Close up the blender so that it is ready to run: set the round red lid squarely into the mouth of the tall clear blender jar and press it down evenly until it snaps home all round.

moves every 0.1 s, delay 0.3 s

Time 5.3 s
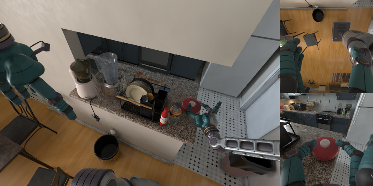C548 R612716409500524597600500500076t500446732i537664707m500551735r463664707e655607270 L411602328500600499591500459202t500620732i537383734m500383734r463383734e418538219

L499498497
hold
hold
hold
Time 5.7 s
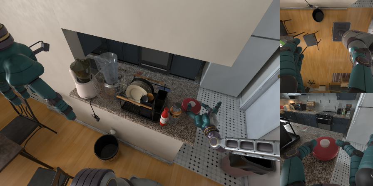C549 R611716408500524597600500500076t500446732i537664707m500551735r463664707e654607270 L410602327500600499591500459202t500620732i537383734m500383734r463383734e418538218

R499500504
R497502509
R495505515
R495509518
R495512517
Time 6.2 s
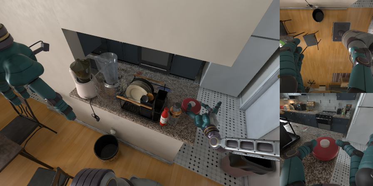C548 R612716409500524597600500500076t500446732i537664707m500551735r463664707e654607271 L410602327500600499591500459202t500620732i537383734m500383734r463383734e418538219

R496515512
R497515506
R499513502
R499509499
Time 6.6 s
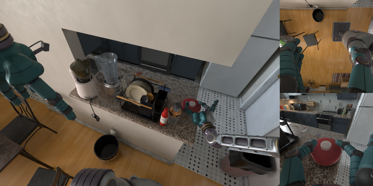C549 R610719416500524597600500500076t500446732i537664707m500551735r463664707e653612276 L410602327500600499591500459202t500620732i537383734m500383734r463383734e418538218

R500507498
hold
hold
R500503499
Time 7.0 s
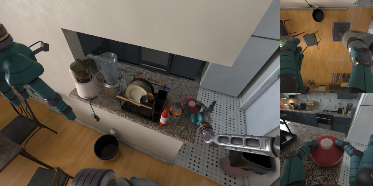C549 R609725418500524597600500500076t500446732i537664707m500551735r463664707e653618279 L410602327500600499591500459202t500620732i537383734m500383734r463383734e418538218

hold
Rt500500499 L500498499
Rt500506500m500494500
Rt500512500m500488500
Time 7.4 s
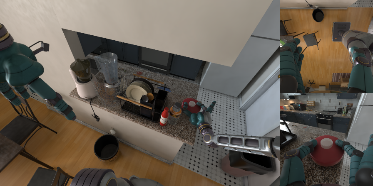C548 R609725419500524597600501500076t500447732i537664707m500551735r463664707e654619279 L410602327500600499591500459202t500620732i537383734m500383734r463383734e418538219

Rm500488500
Rt500513500m500487500
Rt500514499m500486499
Rt500514499m500486499
Rt500515499m500485499
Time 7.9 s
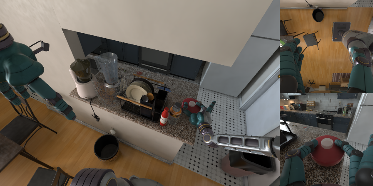C548 R609725419499524597600501500067t500451733i537664707m500546735r463664707e654619279 L411602327500600499591500459202t500620732i537383734m500383734r463383734e418538219

Rt500505498m500493498
Rt500511496i500493506m500483494r500493506
Rt500517494i500490508m500473490r500490508
R501501498t500520493i500490508m500470489r500490508
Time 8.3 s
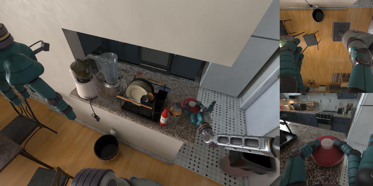C548 R609725419500523597600500500052t500458733i537664707m500539736r463664707e654619279 L411602327500600499591500459202t500620732i537383734m500383734r463383734e418538219

R500495497t500519494i500490508m500471490r500490508
R499486497i500490507r500490507
R498473498i500489507r500489507
R496459500i500489507r500489507
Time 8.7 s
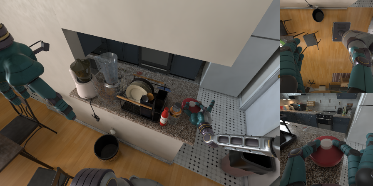C548 R609725419500524597600501500044t500462731i537655714m500535734r463655714e654618279 L411602327500600499591500459202t500620732i537383734m500383734r463383734e418538219

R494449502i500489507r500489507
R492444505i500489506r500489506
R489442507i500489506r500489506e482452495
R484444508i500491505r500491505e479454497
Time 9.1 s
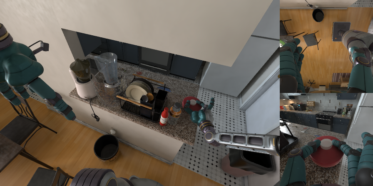C549 R609716418500524597600500500043t500462731i537643722m500534734r463643722e652610277 L410602327500600499591500459202t500620732i537383734m500383734r463383734e417538218

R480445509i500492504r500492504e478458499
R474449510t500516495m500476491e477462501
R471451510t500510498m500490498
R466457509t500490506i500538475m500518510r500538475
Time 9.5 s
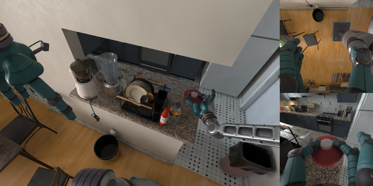C548 R605694421500525597600500500037t500465730i537630730m500530733r463630730e646590274 L410602327500600499591500459202t500620732i537383734m500383734r463383734e418538219

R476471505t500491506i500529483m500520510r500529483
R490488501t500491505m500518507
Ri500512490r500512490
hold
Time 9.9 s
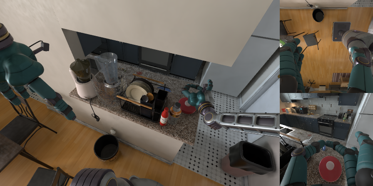C549 R593675425500525597600500500001t500479727i537633728m500509727r463633728e636575274 L410602327500600499591500459202t500620732i537383734m500383734r463383734e418538219

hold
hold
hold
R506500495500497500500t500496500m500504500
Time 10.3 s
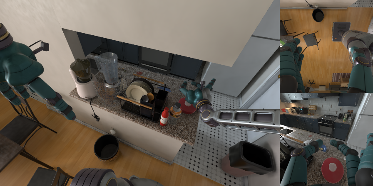C549 R591673426500525597600500500027t500471732i537661709m500526734r463661709e634573275 L410602327500600499591499459202t500620732i537383734m500383734r463383734e418538219

R513503492500494500500t500490500m500510500
R523508488500490500500t500485500m500515500
R526514485501487501500t500482500m500517500
R527521483501486501500t500484500m500516500
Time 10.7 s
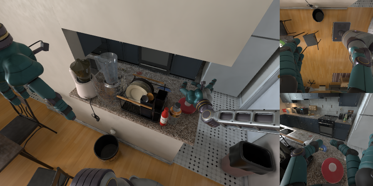C549 R591673425499525597600500501029t500470732i537663707m500527734r463663707e635573274 L410602327500600499591500459202t500620732i537383734m500383734r463383734e418538218

R523525483501485501500
R519527484501486500500m500505500
R516530486501488500500
R511531488501490501500e530561476
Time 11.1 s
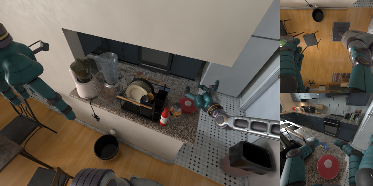C548 R599679421484525596599500516065t500452732i537664707m500546735r463664707e647582262 L410602327500600499591499459202t500620732i537383734m500383734r463383734e418538219

R509532490501491501500e520548486
R505535491501492501500e510533500
R502537492500494501500
R498534494500496501500
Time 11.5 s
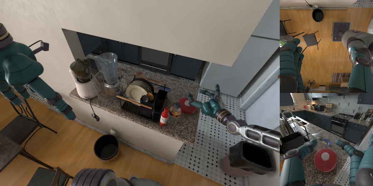C548 R605691416468525592594500533075t500447732i537664707m500550735r463664707e660603250 L410601327500600499591499458202t500620732i537383734m500383734r463383734e417538219

R497527497500497500500
R496519498
R497513499
hold
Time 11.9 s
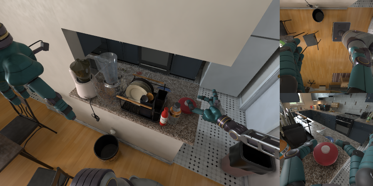C548 R606705413459524588591500542075t500447732i537664707m500550735r463664707e663615251 L410601327500600499591500459202t500620732i537383734m500383734r463383734e417538219

R500501499
hold
hold
R499498499
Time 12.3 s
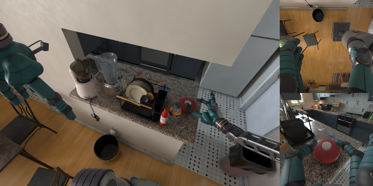C548 R605712413458523588590500543075t500447732i537664707m500550735r463664707e664620254 L410601327500600499591500459202t500620732i537383734m500383734r463383734e417538218

hold
R498498500
R496500504
R494504509
